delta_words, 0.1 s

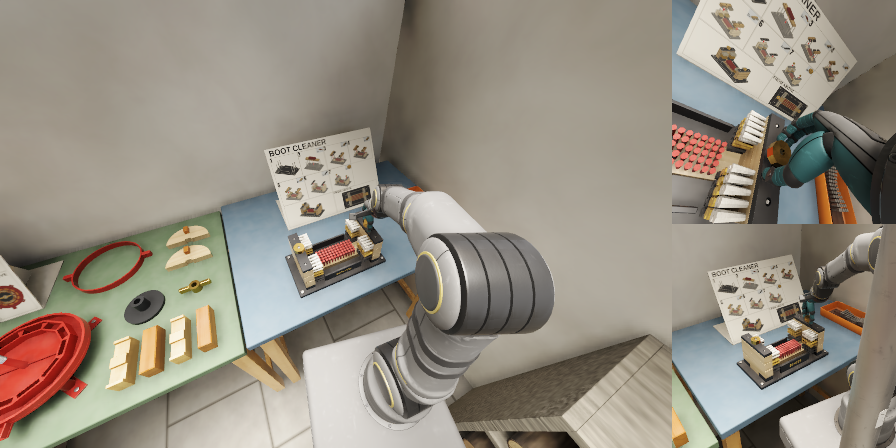R 101 519 482, -1 100 -2, -4 2 100, 39, tips 12 13 104, 20 64 105, 5 65 105. Base. Camera 658, 0 74 68, 100 0 0

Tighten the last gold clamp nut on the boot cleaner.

R right 1 up 2 away 2 tipaway 1 ccw 22 open 1t500500500i500500500m500499500 B500500500
